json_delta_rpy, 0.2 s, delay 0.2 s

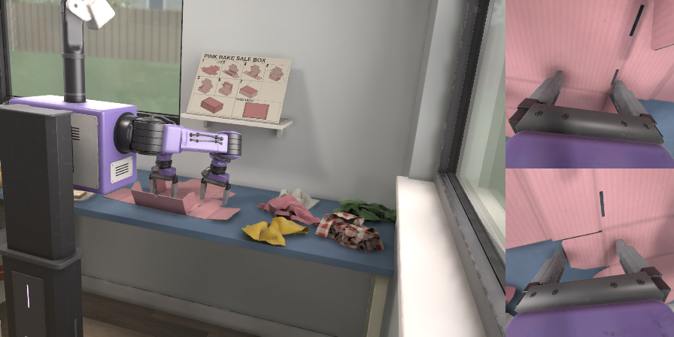R 597 -228 18, 0 10 -99, 1 99 10, 94. L 550 -12 15, 1 0 -100, 2 100 0, 94. Base. Camera -1034 -937 629, 92 31 -25, 33 -94 7

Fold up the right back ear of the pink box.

{"right": {"position": {"x": 0.7, "y": 2.0, "z": 3.4}}}
